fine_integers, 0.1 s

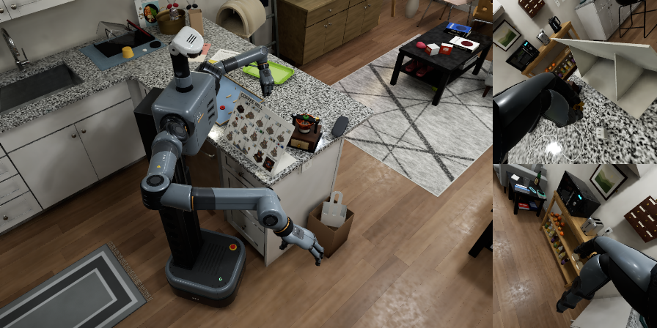R 627 -445 399, 0 0 -100, 100 7 0, 96, tips 16 -13 122, 29 106 123, 6 107 124, -18 107 121. L 211 621 215, 0 -2 -100, -66 75 -1, 8, tips 17 -34 124, 25 -61 125, 6 -56 125, -14 -43 56. Base. Camera 686 -1133 1494, -23 66 -71, 95 30 -2
62735,-44519,39914,-21450,-22929,14,9600,1649,-1291,12178,2906,10598,12349,560,10684,12444,-1798,10686,12100,21144,62057,21505,11118,-29296,212,796,1700,-3393,12351,2476,-6093,12466,560,-5585,12454,-1358,-4306,5645,0,0,0

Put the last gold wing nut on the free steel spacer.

62765,-44566,39876,-21456,-22938,-12,9600,1671,-1238,12203,2944,10654,12306,560,10681,12448,-1759,10687,12103,26175,60777,22066,9054,-30009,279,0,1827,-4566,12011,2373,-5369,12280,560,-5109,12233,-1349,-4315,5648,1,1,1
